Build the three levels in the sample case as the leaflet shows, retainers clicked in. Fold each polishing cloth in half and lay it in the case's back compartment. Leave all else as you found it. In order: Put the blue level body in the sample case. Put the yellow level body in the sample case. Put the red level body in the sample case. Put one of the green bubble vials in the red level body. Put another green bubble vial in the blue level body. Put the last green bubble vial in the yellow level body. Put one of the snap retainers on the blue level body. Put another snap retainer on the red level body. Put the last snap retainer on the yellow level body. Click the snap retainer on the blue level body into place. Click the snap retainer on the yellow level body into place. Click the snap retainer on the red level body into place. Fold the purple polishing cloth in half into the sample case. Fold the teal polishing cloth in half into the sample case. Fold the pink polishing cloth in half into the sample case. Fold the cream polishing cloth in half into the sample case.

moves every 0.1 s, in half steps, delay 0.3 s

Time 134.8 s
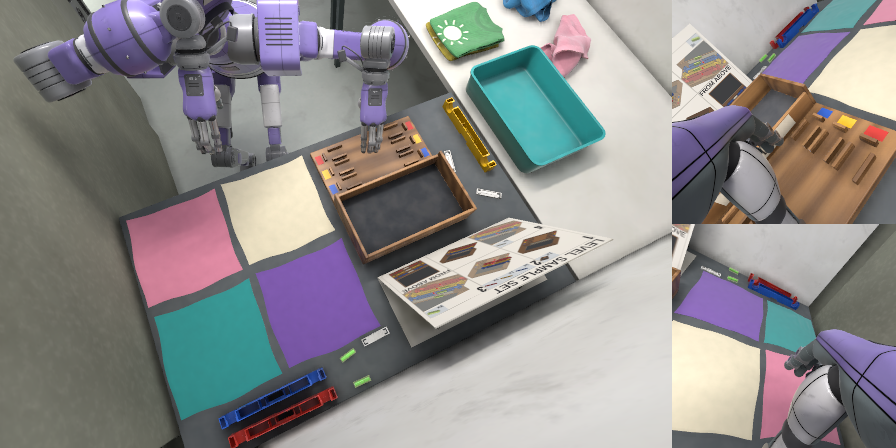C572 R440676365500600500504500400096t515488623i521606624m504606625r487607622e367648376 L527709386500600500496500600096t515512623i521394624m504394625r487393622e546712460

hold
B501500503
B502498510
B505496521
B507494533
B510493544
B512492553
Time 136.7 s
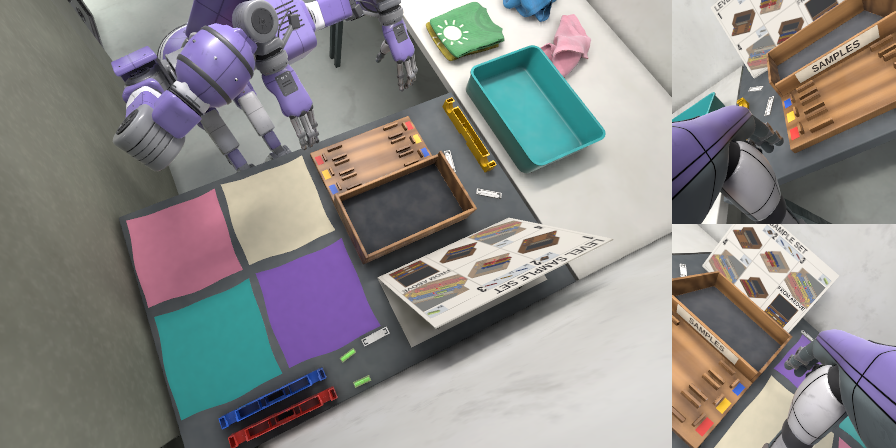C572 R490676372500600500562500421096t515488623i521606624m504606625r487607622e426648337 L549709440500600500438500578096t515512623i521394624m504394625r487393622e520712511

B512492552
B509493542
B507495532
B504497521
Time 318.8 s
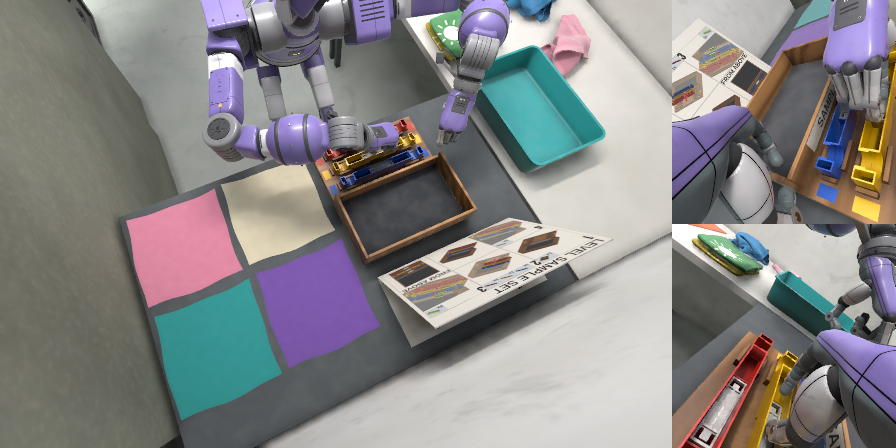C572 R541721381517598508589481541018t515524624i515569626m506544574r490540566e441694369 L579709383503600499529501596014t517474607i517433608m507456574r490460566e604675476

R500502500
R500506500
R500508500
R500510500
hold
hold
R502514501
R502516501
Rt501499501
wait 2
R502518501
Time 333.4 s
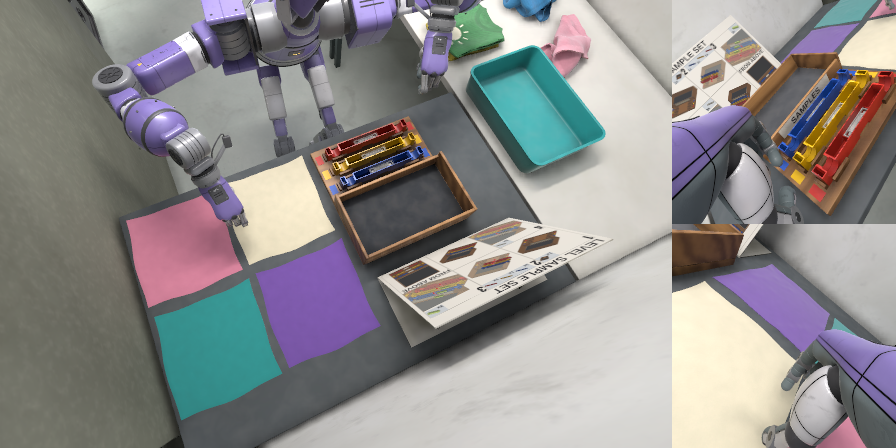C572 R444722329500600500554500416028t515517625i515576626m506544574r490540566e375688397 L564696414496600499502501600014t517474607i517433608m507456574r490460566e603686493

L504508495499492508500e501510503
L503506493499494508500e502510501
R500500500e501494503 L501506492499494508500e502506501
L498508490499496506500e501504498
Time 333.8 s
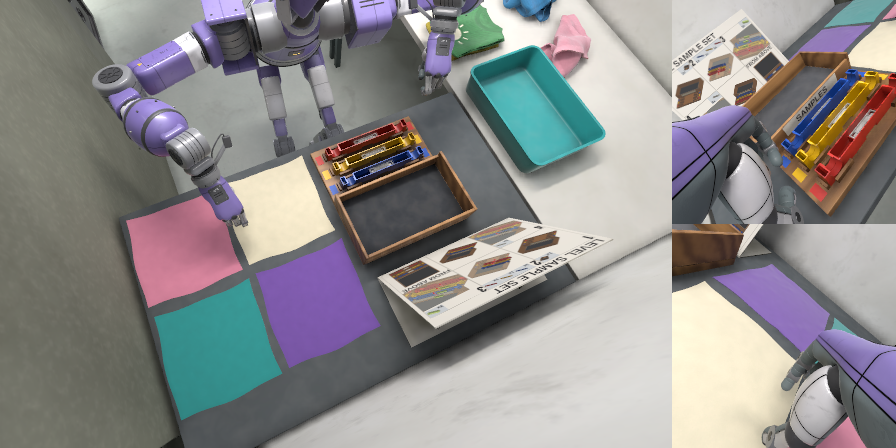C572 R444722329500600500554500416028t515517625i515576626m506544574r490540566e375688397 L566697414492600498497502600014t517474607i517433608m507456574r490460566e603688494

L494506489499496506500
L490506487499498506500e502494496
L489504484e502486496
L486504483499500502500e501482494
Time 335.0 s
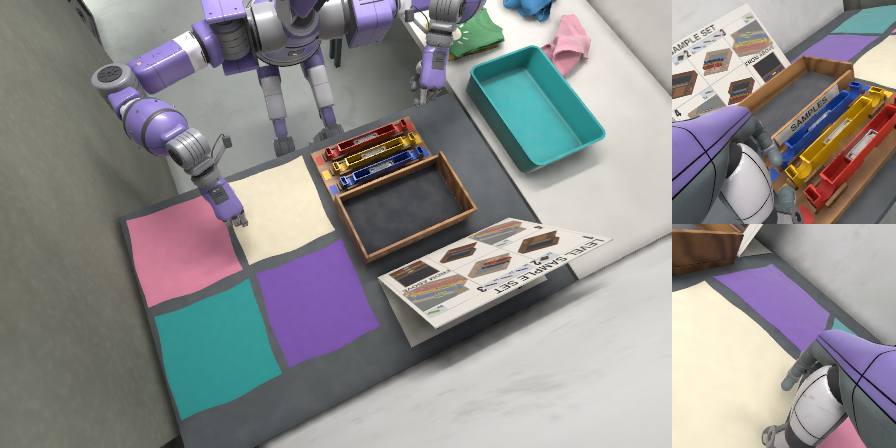C572 R444722329500600500554500416028t515517625i515576626m506544574r490540566e375687397 L559700405484599498492501600014t517474607i517433608m507456574r490460566e603678490

L486496487501502492500
L488496488501500492500
L490496489501498492500
L492496492499498491500
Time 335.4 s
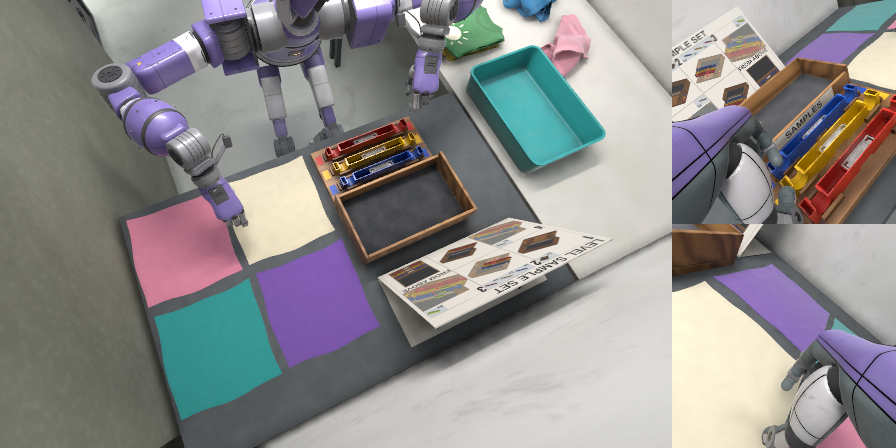C572 R444722329500600500554500416028t515517625i515576626m506544574r490540566e375687397 L556699402488599499494500600014t517474607i517433608m507456574r490460566e602672488

L494496493499500493500
L495496496501500494500
L497496497501498494500
L497496497501498494500
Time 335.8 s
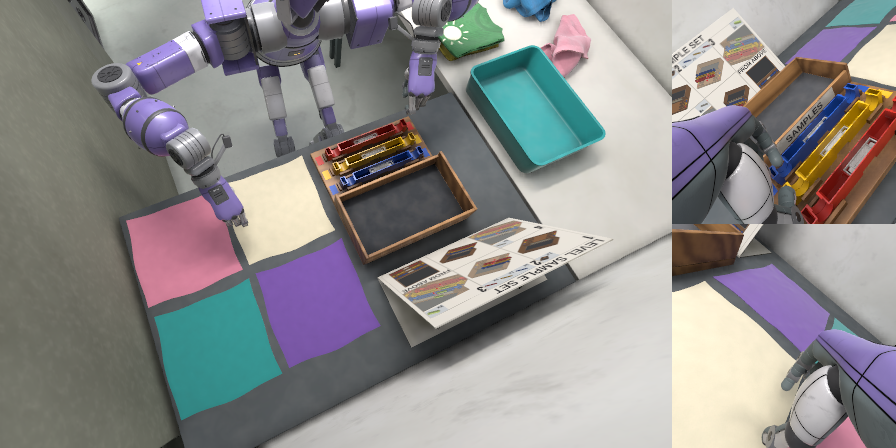C572 R444722329500600500554500416028t515517625i515576626m506544574r490540566e375687397 L554698400495600500493500600014t517474607i517433608m507456574r490460566e600664484

hold
L499498497501500498500
L501500498501500498500
hold
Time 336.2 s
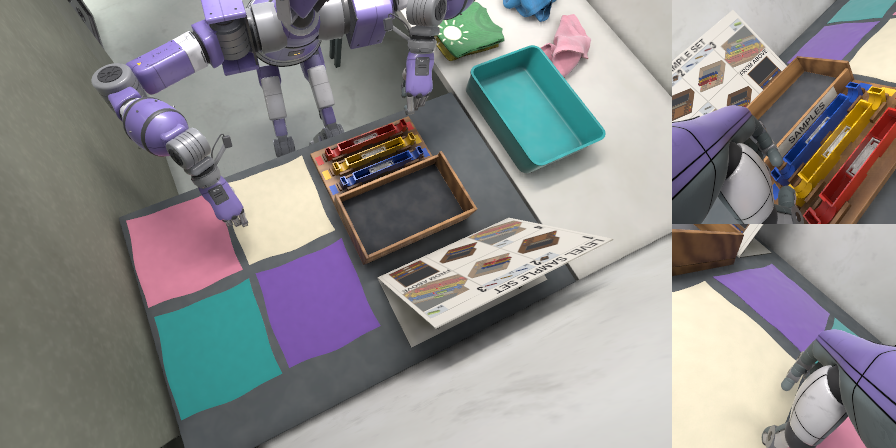C572 R444722329500600500554500416028t515517625i515576626m506544574r490540566e375687397 L554697399499600500492500600014t517474607i517433608m507456574r490460566e598660483

hold
hold
Lt500501501i500499502
Lt500506508i498491510
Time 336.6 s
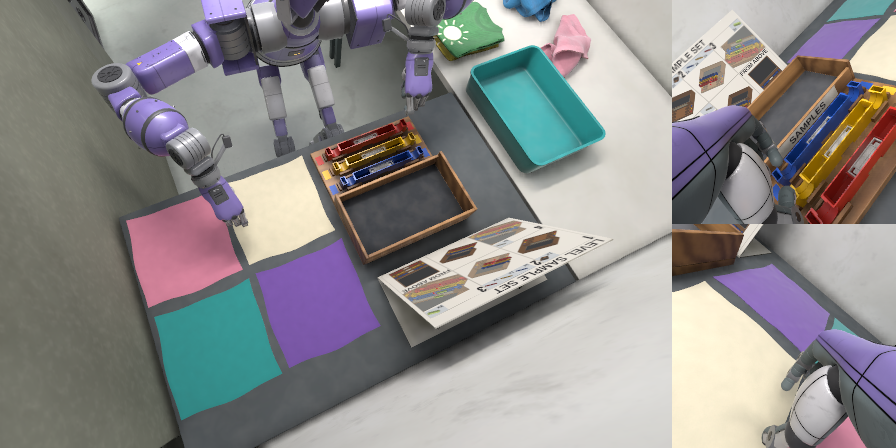C572 R444722329500600500554500416028t515517625i515576626m506544574r490540566e375687397 L554697399500600500492500600014t517474607i517432609m507456574r490460566e598660483

Lt501520516i497477516
Lt500531516i498469513
Lt498531509i500475506
Li501484499
Lt498509498
hold
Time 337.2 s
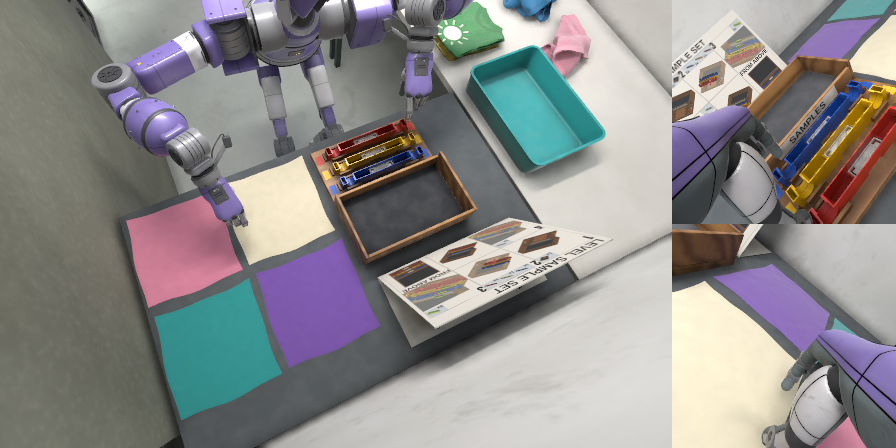C572 R444722329500600500554500416028t515517625i515576626m506544574r490540566e375687397 L554697399500600500492500600052t518498624i514405625m507456574r490460566e598660483

hold
Li500496499
hold
hold
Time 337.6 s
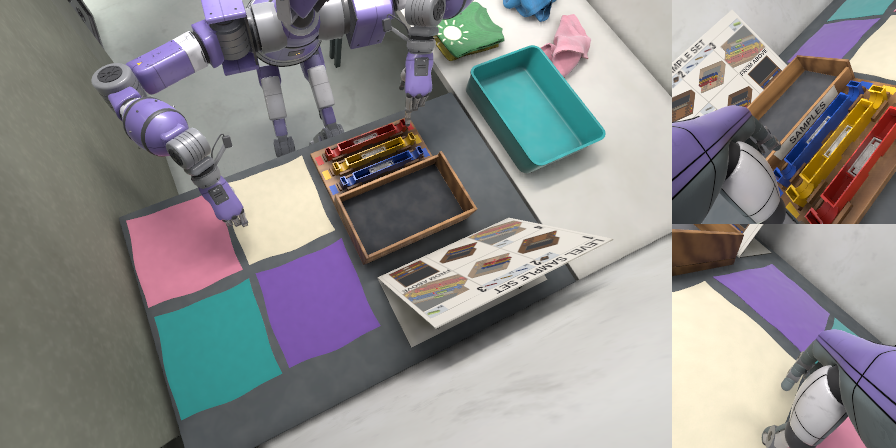C572 R444722329500600500554500416028t515517625i515576626m506544574r490540566e375687397 L554697399500600500492500600069t515512623i515398625m507456574r490460566e598660483

hold
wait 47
R512498488500502500500 Lt500489502i500505502
R524496473500504500500 Lt500483502i500511502
R539494454499506502500 Lt500484501i500511501
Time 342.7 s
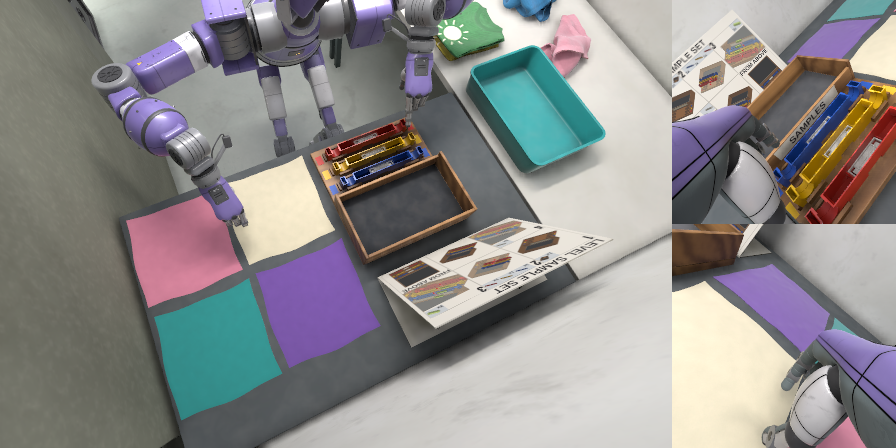C572 R444722329500600500554500416028t515517625i515576626m506544574r490540566e375687397 L554697399500600500492500600072t515512623i515394624m507456574r490460566e598660483

R549492441499508502500 Lt500488500i500513500
R560490430500510500500 Lt500489500i500511500
R566488422500512500500e580484441 Li500512500
R565490424498510499500e585480445 Lt500492500i500512500
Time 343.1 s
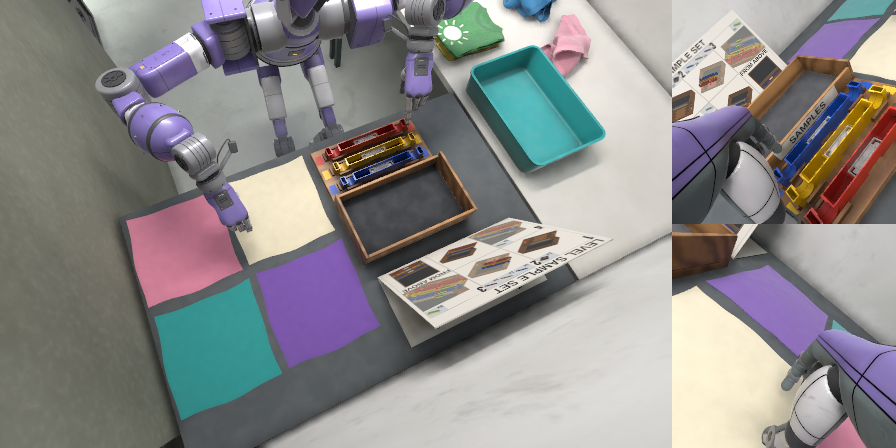C572 R450721323500600500551500414028t515517625i515576626m506544574r490540566e382686389 L554697399500600500492500600050t515496625i515406626m507456574r490460566e598660483

R560488430498510499500e583486453 Lt500496500i500504500
R551490441498508499500e571492465 Li500505500
R539494454497506501500 Lt500498500
R521496472497504501500 Lt500496499i501507499
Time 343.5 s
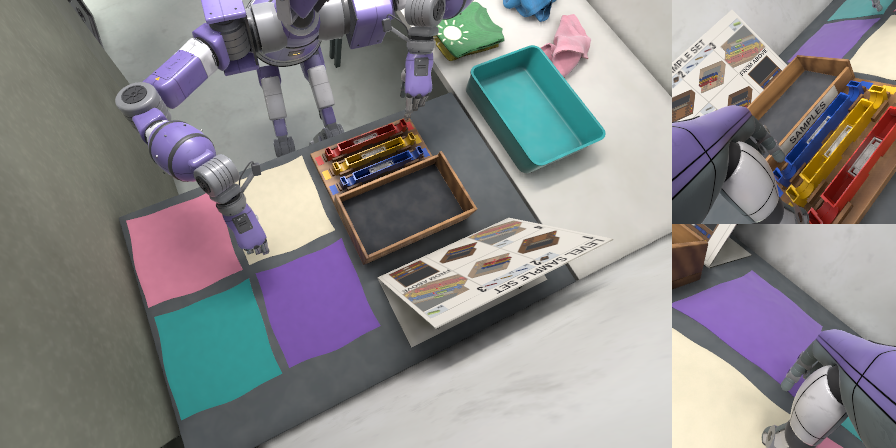C572 R463719307500600501545501411028t515517625i515576626m506544574r490540566e399683378 L554697399500600500492500600033t515486625i515420625m507456574r490460566e598659483

R507500490 Lt501477495i502524495m500500498r500500498
Lt500495499i500505499m500500501r500500501
Lt499504501i499494501r500500501
Lt499512502r500500501
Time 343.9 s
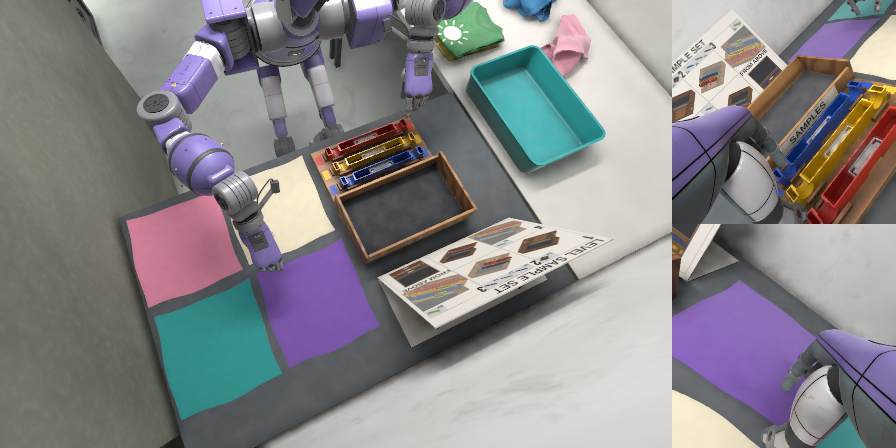C572 R470718299500600501541501409028t515517625i515576626m506544574r490540566e408682374 L554697399500600500492500600026t515482624i516426625m507456574r490460566e598659483

hold
B501499500
B503496502
R500500500 B507490506
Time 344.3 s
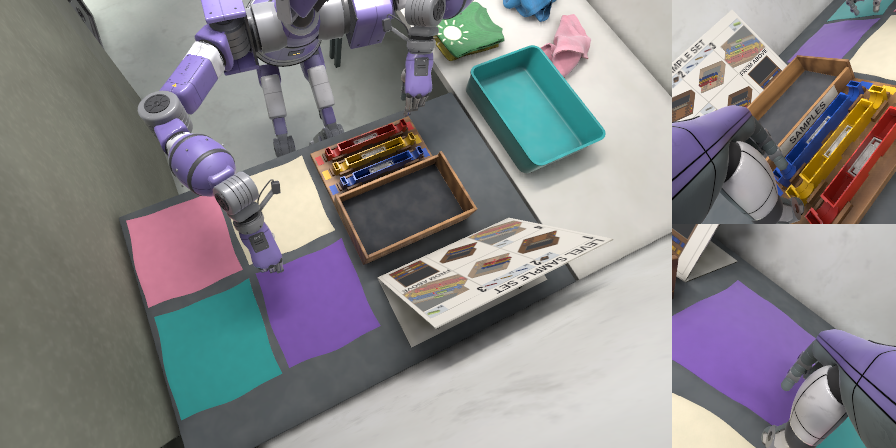C572 R470718299500600500541500409028t515517625i515576626m506544574r490540566e408682374 L554697399500600500492500600024t515480624i515426625m507456574r490460566e598659483

B512483511
B517475515
B521470517
B523467519
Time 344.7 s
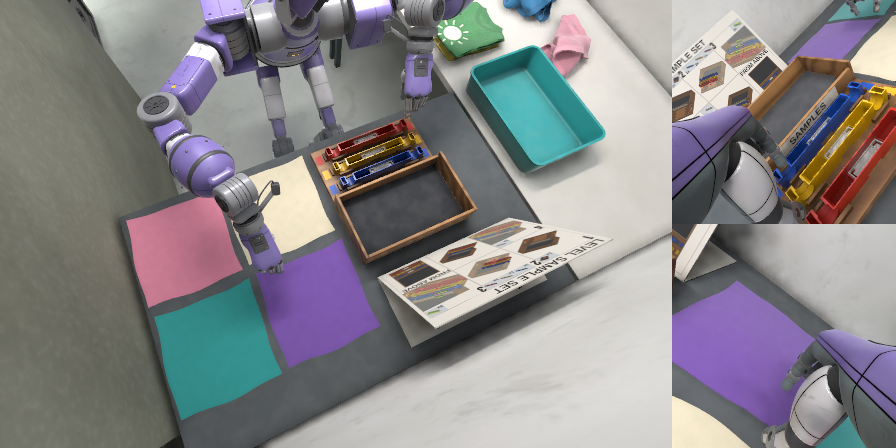C572 R470718297500600500542500409028t515517625i515576626m506544574r490540566e407682370 L553697398500600500491500600027t515482624i515424625m507456575r490460566e596660481

B524466521
B525465522
B525466521
B522468518
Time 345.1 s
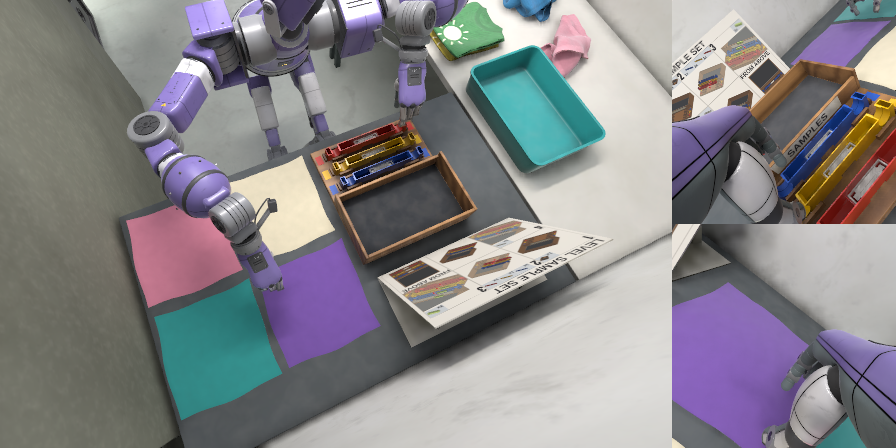C572 R470718286500600500546500411028t515517625i515576626m506544574r490540566e404682358 L549697391500600500487500599027t515482624i515424625m507456575r490460566e589660477

B519472516
B516478514
B512484510
B506491506
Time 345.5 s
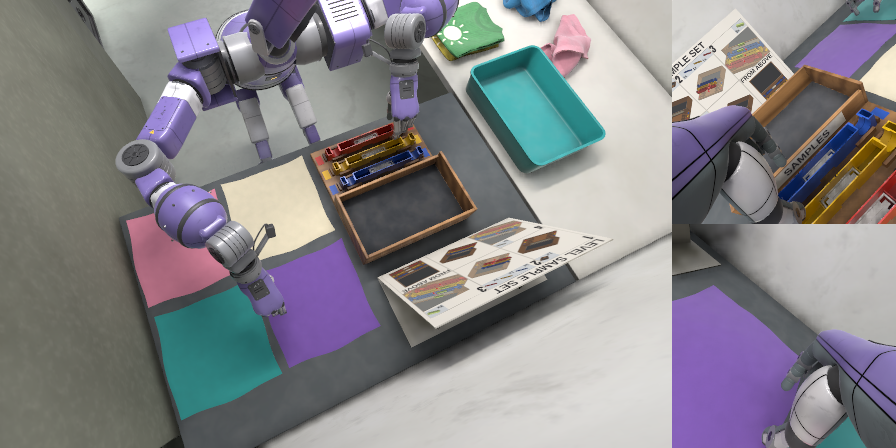C572 R472718271500600500552500414028t515517625i515576626m506544574r490540566e401682337 L543697380500600500481500598027t515482624i515424625m507456575r490460566e577660468

hold
hold
hold
hold
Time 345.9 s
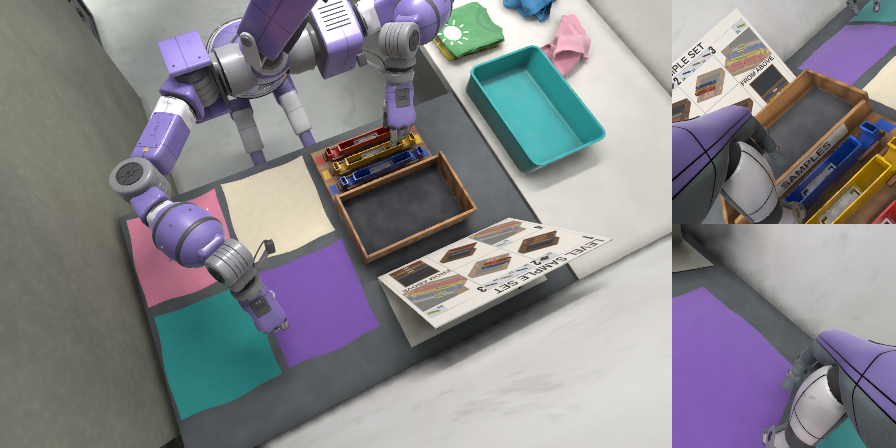C572 R473718265500600500554500416028t515517625i515576626m506544574r490540566e401682331 L542697376500600500478500598027t515482624i515424625m507456575r490460566e574659466

hold
hold
hold
hold
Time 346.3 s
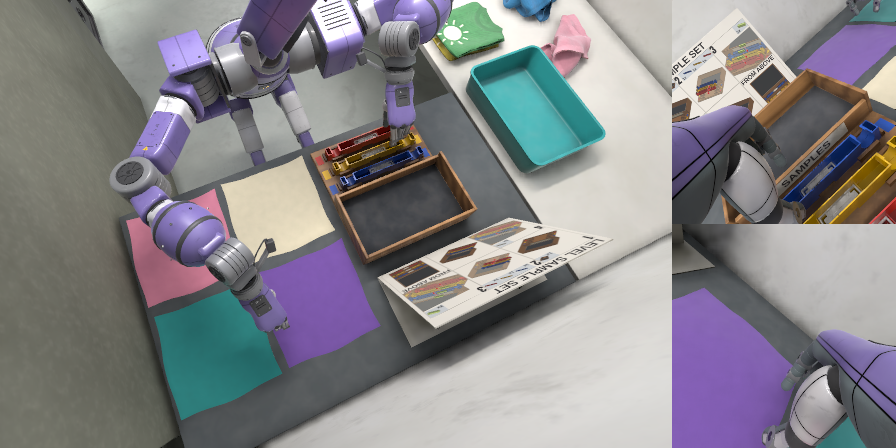C572 R473718266500600500554500416028t515517625i515576626m506544574r490540566e401682331 L542697377500600500478500598027t515482624i515424625m507456575r490460566e574659466

L504500502500498500500
L510498502499496502500
L517496505497492503500
L525496507496490505500e500514520
L533496510496486505500e500516526
L538496512495484507500e501524529
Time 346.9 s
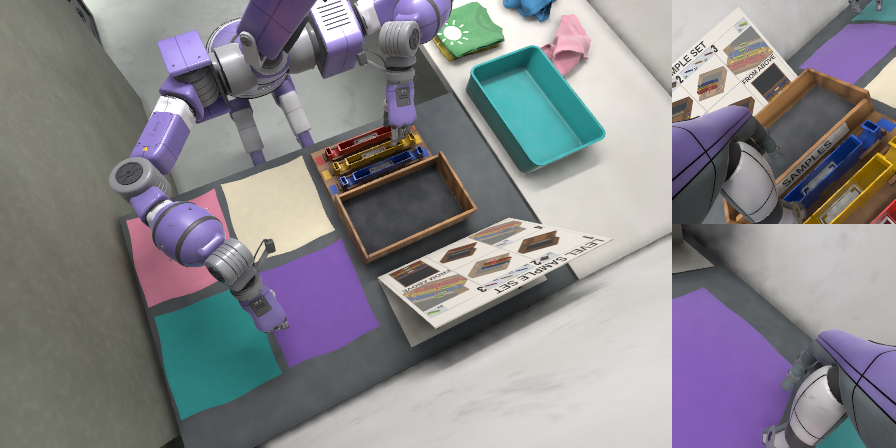C572 R473718266500600500554500416028t515517625i515576626m506544574r490540566e401682331 L543697377499600500476500597027t515482624i515424625m507456575r490460566e574661467

L542498514494482508500e503534528
L542500514493482512500e503540528
L543502512492482514500e505546528
L543506512492482514500e507554525
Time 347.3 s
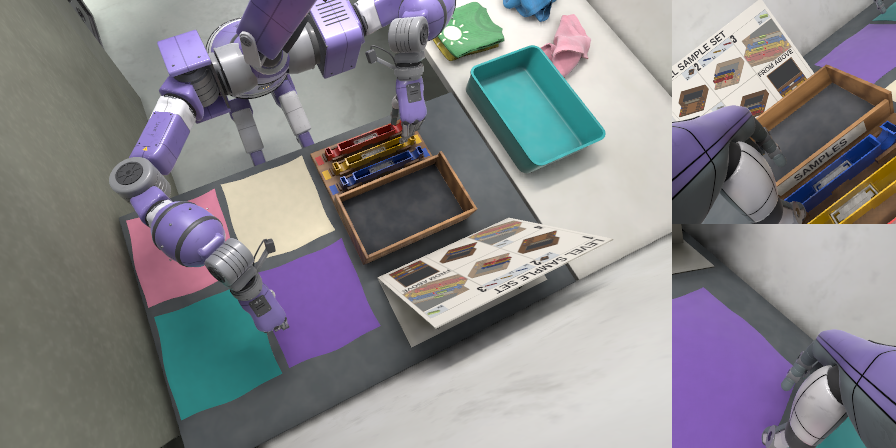C572 R473718266500600500554500416028t515517625i515576626m506544574r490540566e401682331 L550696379495600496467502594027t515482624i515424625m507456575r490460566e574666473

L539510510491482516500e506558516
L533514503492484518500e509564508
L526518496494486519500e512564498
Re501500498 L518522488494490519500e512566483
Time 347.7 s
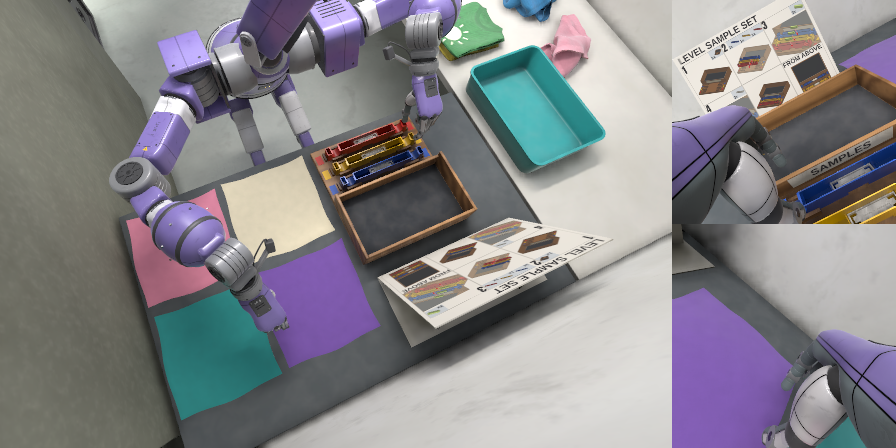C572 R473718266500600500554500416028t515517625i515576626m506544574r490540566e401682331 L558697382486598489454504589027t515482624i515424625m507456575r490460566e576678478

L506522481494494519500e513564471
L496520470494500519500e513562460
L485520463497504516500e513552449
L474516454499506513500e514548432
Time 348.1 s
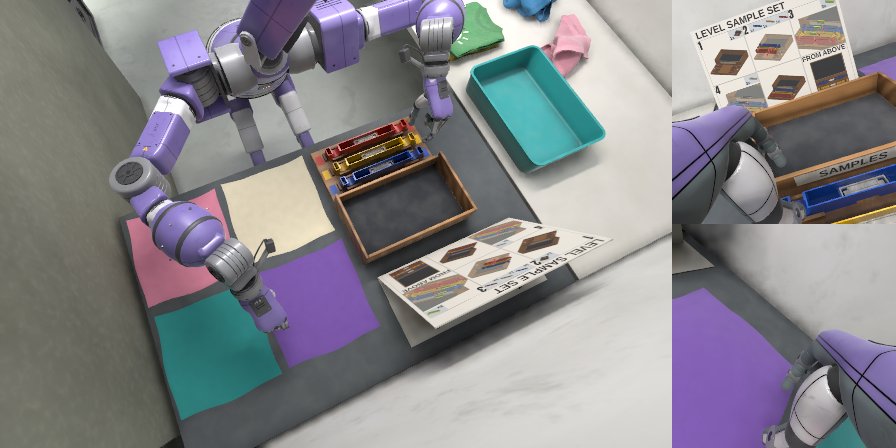C572 R473718266500600500554500416028t515517625i515576626m506544574r490540566e401682331 L563701380473595482446501584027t515482624i515424625m507456575r490460566e578691475

L464512447501510509500e513536425
L455506442501512507500e511522420
L449502441503514503500e508508416
L442498442503516497500e504498410
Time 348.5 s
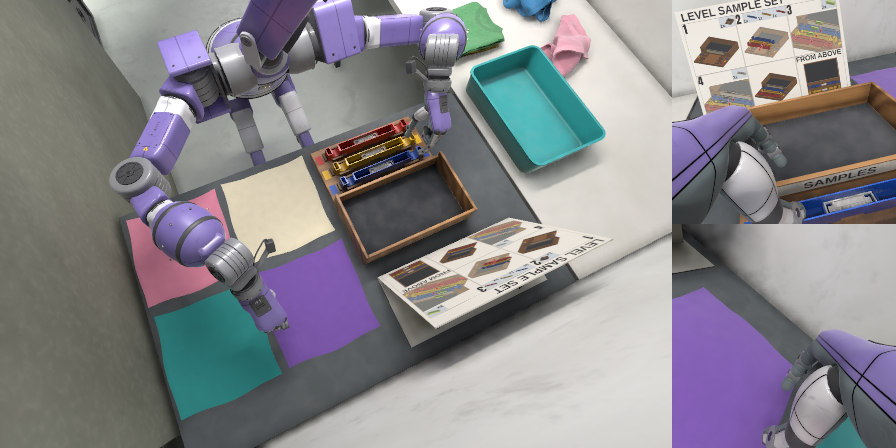C572 R473718266500600500554500416028t515517625i515576626m506544574r490540566e401682331 L558704372462591481449497586027t515482624i515424625m507456575r490460566e581701462

L439492445504516491500e501484411
L437488449506516487500e497472410
L438486452506514485500e494464417
L444486458506512481500e490458426
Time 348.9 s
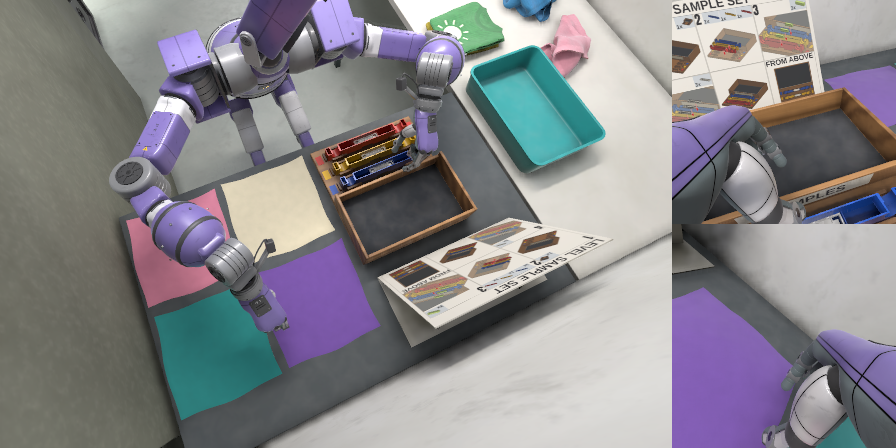C572 R473718266500600500554500416028t515517625i515576626m506544574r490540566e401682331 L547704360460591488459494591027t515482624i515424625m507456575r490460566e582701444

L448486465505512478500e485448433
L454486469503510477500e482448440
L461486474503508477500e481448448
L467488479503504477500e481450457
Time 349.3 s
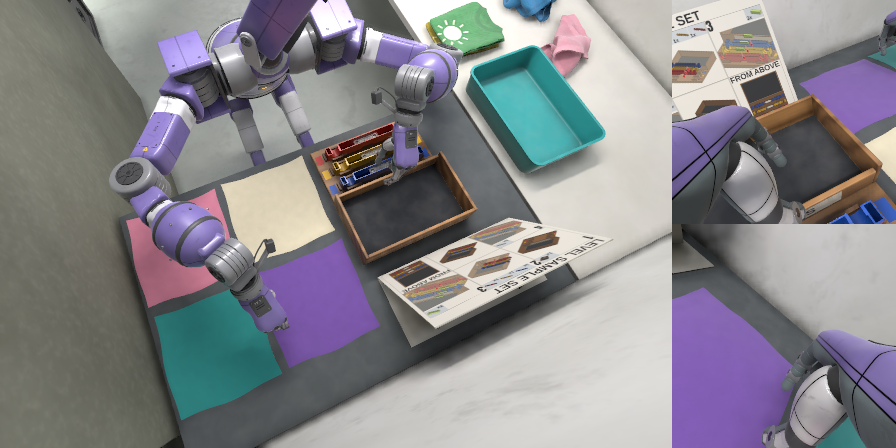C572 R473718266500600500554500416028t515517625i515576626m506544574r490540566e401682331 L535702351471596496467494594027t515482624i515424625m507456575r490460566e580692427

L473488482501502478500e482452466
L478488486501502478500e482456471
L483490488501502483500e485464478
L488492493501502487500e486468483
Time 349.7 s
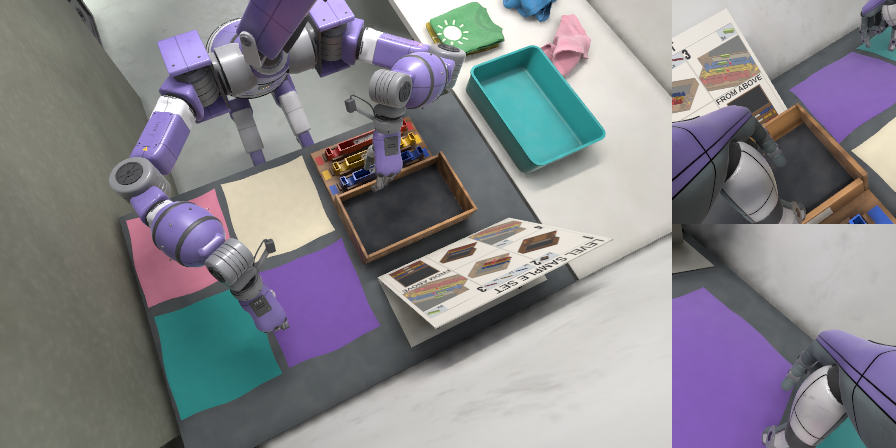C572 R473718266500600500554500416028t515517625i515576626m506544574r490540566e401682331 L528699346486599499471497596027t515482624i515424625m507456575r490460566e576682418

L493494495500500489500e490478489
L497496497501500494500e492486492
L499500497
hold
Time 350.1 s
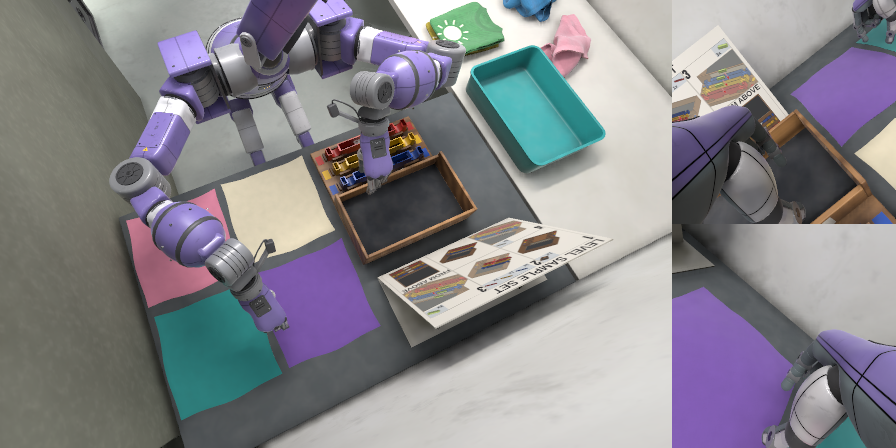C572 R473718266500600500554500416028t515517625i515576626m506544574r490540566e401682331 L526697344498600500472500596027t515482624i515424625m507456575r490460566e573675414

hold
hold
R500506500 L496502483
R500512500 L492504462
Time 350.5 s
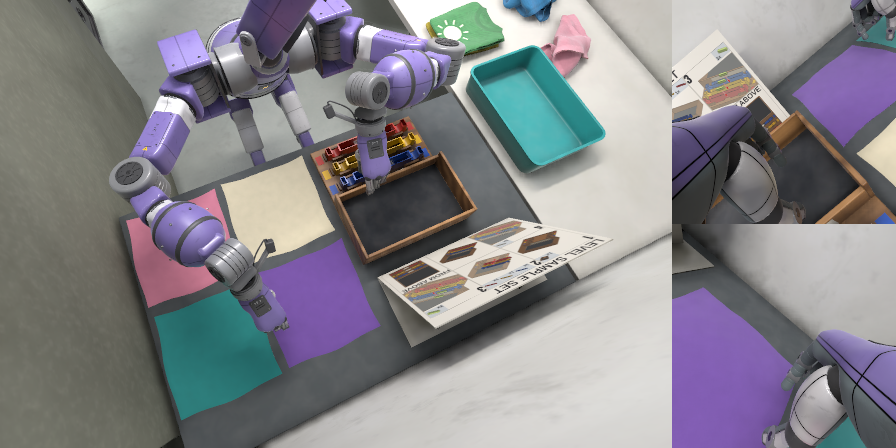C572 R473718266500600500554500416028t515517625i515576626m506544574r490540566e401682331 L525697344500600500472500596027t515482624i515424625m507456575r490460566e573675414

R501516498 L488508436
R501516498 L485510419
R501516498 L481514403498500499500
R500516500498500499500 L480514394
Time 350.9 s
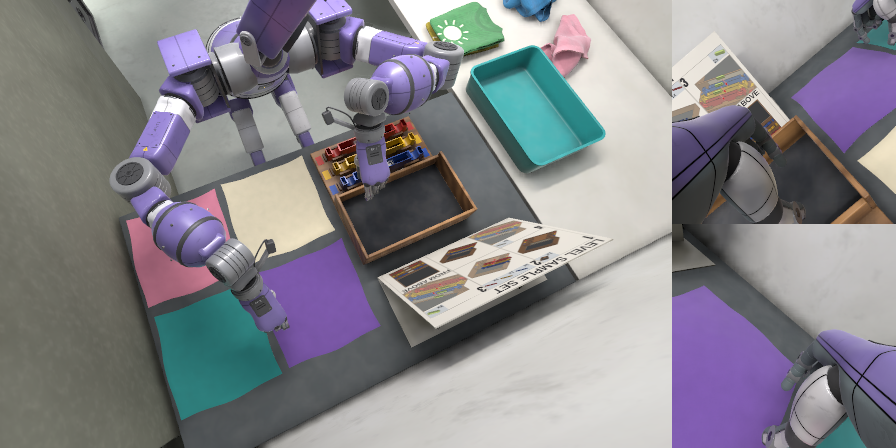C572 R473720266500600500554500416028t515517625i515576626m506544574r490540566e400683331 L524698337500600500472500596027t515482624i515424625m507456575r490460566e570675409

R500516500 L480516385e439500430
R500518500 L479514387e433494434
R500518500 L481518387
R500518500 L484526391496500498500
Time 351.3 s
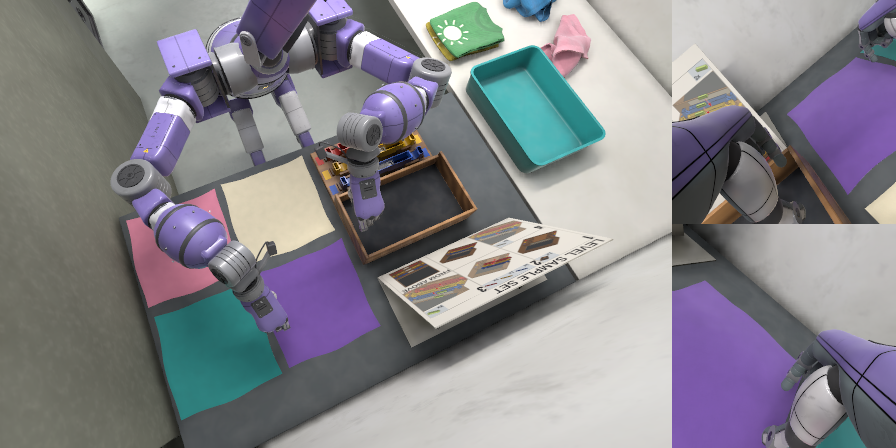C572 R473723266500600499554499416028t515517625i515576626m506544574r490540566e400684331 L520701315500600501472499596027t515482624i515424625m507456575r490460566e559676395

R501516498 L492548403
R500516500 L498572419
R500514500 L506588441
R500508500 L506590461
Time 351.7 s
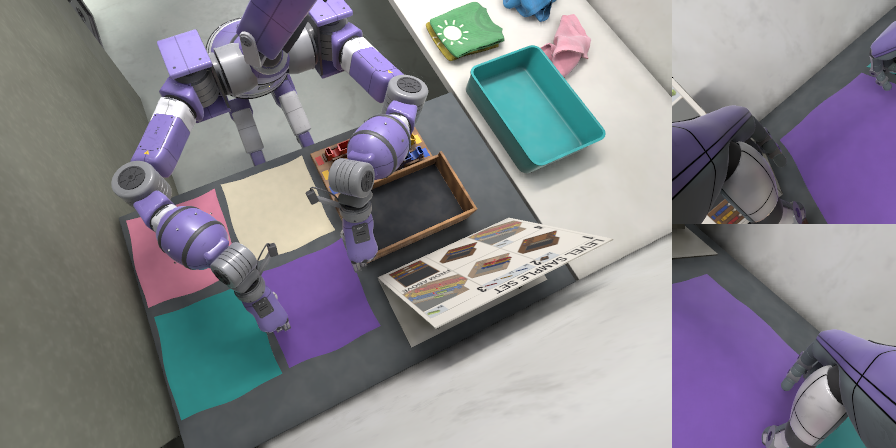C572 R473727266500600499554499416028t515517625i515576626m506544574r490540566e400686331 L517707294500600500472500596027t515482624i515424625m507456575r490460566e544677382

R500506500 L504578480
R500504500 L501560494e504526500
R500504500 L500538500
R500504500 L500520500
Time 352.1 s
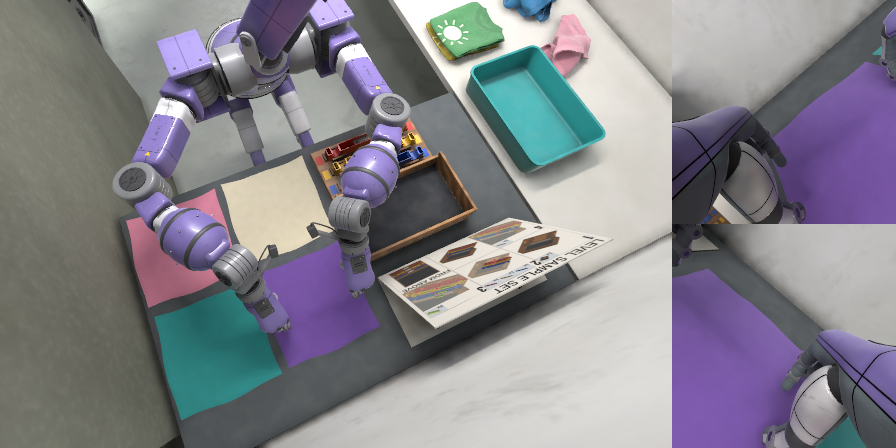C572 R473729266500600499554499416028t515517625i515576626m506544574r490540566e399687331 L518724285501600500472500596027t515482624i515424625m507456575r490460566e538687378

L500510500
hold
hold
hold
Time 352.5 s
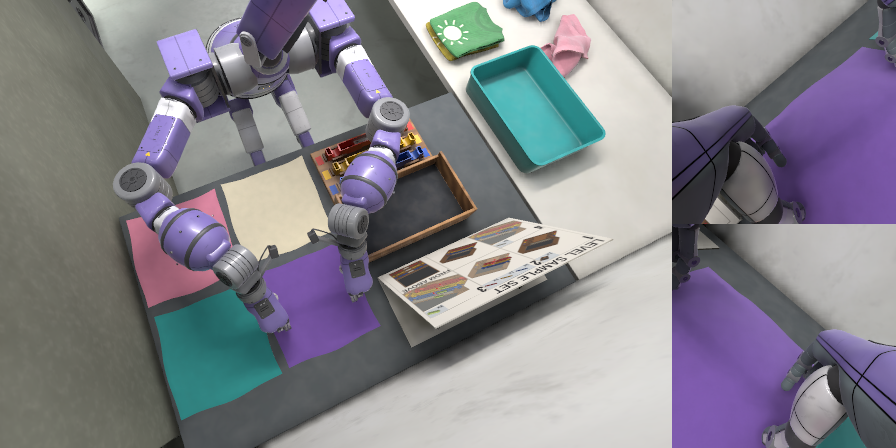C572 R473730266500600499554499416028t515517625i515576626m506544574r490540566e399688331 L518729284501600499472501596027t515482624i515424625m507456575r490460566e539689378

R500502500 L500502500
R500504500 L500504500
R500506500 L500506500
R500506500 L500506500
R500506500 L500506500
R500506500 L500506500
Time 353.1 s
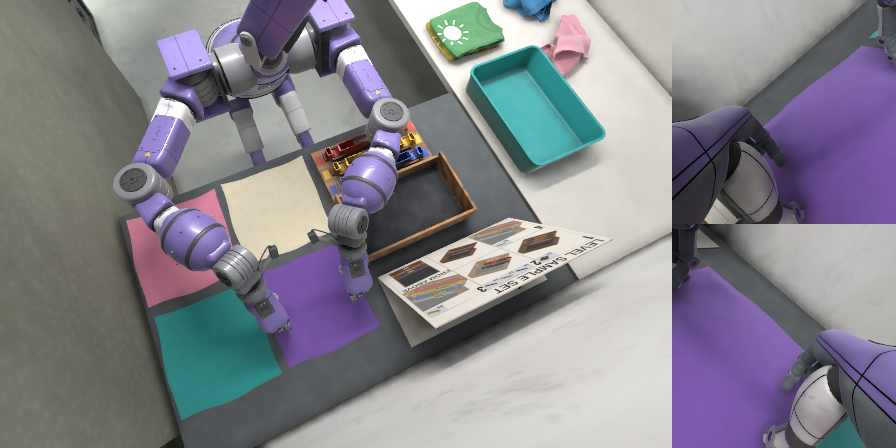C572 R473730266500600499554499416028t515517625i515576626m506544574r490540566e399688331 L518730284501600499472501596027t515482624i515424625m507456575r490460566e539689378

hold
L500502500
hold
hold
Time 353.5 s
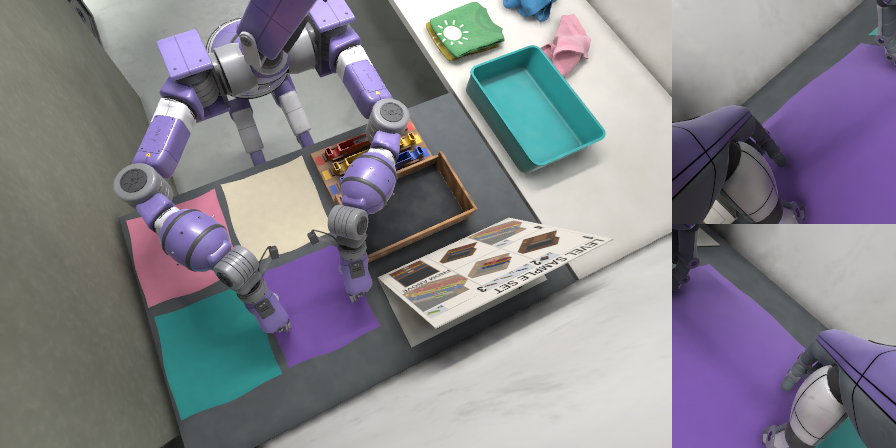C572 R473732266500600499554499416028t515517625i515576626m506544574r490540566e399688331 L518731284501600499472501596027t515482624i515424625m507456575r490460566e539690378

R500502500 L500502500
R500504500 L500504500
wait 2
R500504500t500506500i500494500 Lt500494500i500506500
Ri500489500 Lt500489500i500511500
Rt500506500i500494500 Lt501492499i501508499m500500499r500500499
Rt500506500i500494500 Lt501483496i502515496m500500497r500500497
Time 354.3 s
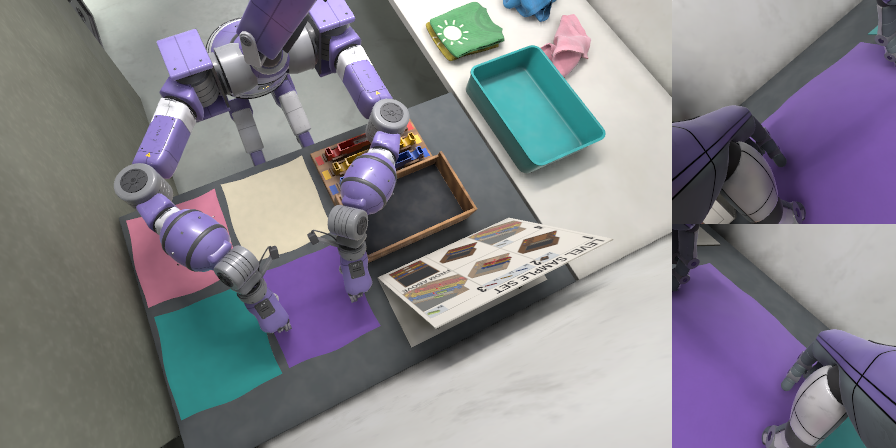C572 R473732266500600499554499416028t515517624i515576626m506544574r490540566e399689331 L518732285501600499472501596027t515482624i515424625m507456575r490460566e539690378

Rt501502500i500498500 Lt502477494i503521494
Rt501510498i501490498m500500499r500500499 Li502517495m500500497r500500497
Rt501520496i502482495m500500497r500500497 Lm500500497r500500497
Rt502526493i503478492 Lt499510503i498491503m499500503r500500503
